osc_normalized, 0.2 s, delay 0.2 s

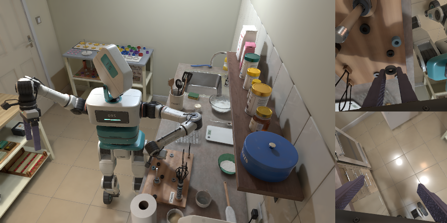R 487 -280 409, 34 0 -94, -66 -71 -25, 128. L 272 299 106, -52 12 -85, -22 -97 0, 26. Base. Camera 1213 342 1193, -79 0 -61, -3 100 4

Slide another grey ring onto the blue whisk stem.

[0.000, 0.000, 0.000, 0.000, 0.000, 0.000, -1.00, 0.210, -0.005, 0.174, -0.011, -0.005, -0.403, 0.64, 0.000, 0.000, 0.000]
